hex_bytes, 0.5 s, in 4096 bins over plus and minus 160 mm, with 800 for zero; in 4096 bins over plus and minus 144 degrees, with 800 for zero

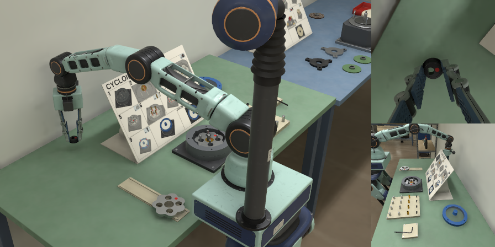R -404 1017 1482, -1 100 0, 98 1 18, 29. Base. Camera 1064, 0 55 84, 100 0 0

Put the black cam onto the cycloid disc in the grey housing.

4E6A875857FD802906D95800800800
